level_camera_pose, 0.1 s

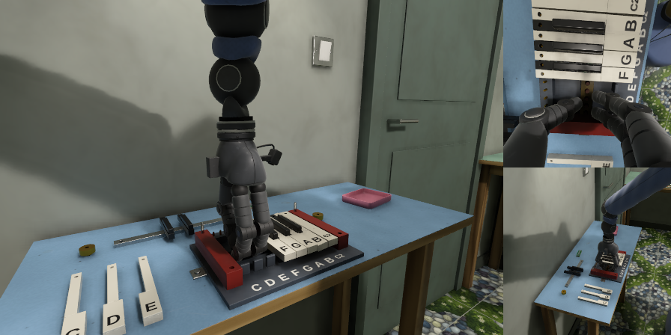R -23 212 405, 1 100 0, 48 0 -88, 15, tips 0 -20 177, 15 17 178, -15 18 178. Base. Camera 1047, 0 20 98, 100 1 0
R494553351501600500548500412015t500500500i500500500m500500500 B500500500

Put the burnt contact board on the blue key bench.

R494553351501600500548500412010t500506500i500496501m500496501
